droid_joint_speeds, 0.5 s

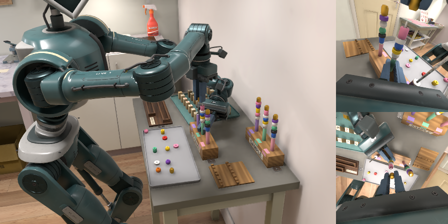R joints 97 19 -87 89 -83 96 -151, 462 -37 990, -1 -1 -100, 67 -74 0, 13. L joints 72 20 -96 58 -24 72 -104, 472 -27 866, -44 -83 -34, -89 47 0, 11. Torso joints 354. Base. Camera 423 -1051 1478, -6 88 -47, 100 4 -6

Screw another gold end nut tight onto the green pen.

[0.02, -0.06, 0.02, -0.10, 0.00, 0.02, -0.08, 0.94, 0.00, 0.00, 0.00, 0.00, 0.00, 0.00, 0.00, 1.00, 0.000, 0.000, 0.000, 0.000]
